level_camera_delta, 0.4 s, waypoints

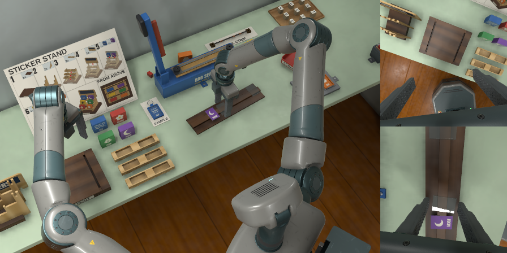R 108 1661 1193, 0 100 0, 46 0 -89, 63. L -381 1376 829, 0 100 0, 55 0 83, 128. Base. Camera 1692, -1 83 55, 100 1 0

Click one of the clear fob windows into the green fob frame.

R500500500500499499494 L501500500500500500500 B500500500
